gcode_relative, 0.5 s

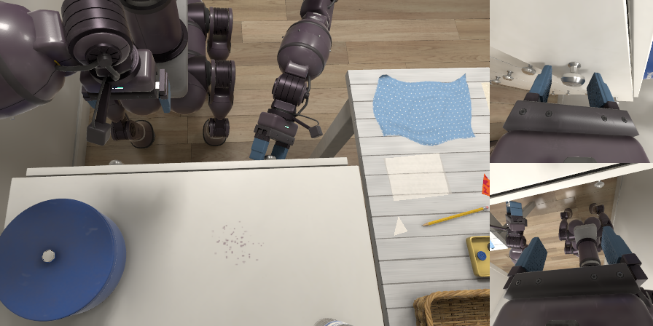R 513 56 314, 0 0 -100, 0 -100 0, 94. L 527 305 30, 87 -35 -36, 1 -71 71, 61. Camera 804 199 848, -31 6 -95, 5 100 5

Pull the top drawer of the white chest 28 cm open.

T1 G91 G1 X-0.1 Y0.1 Z0.0
T2 G91 G1 X-0.2 Y-0.4 Z-0.4 A0.0 B0.0 C0.0 S0.0
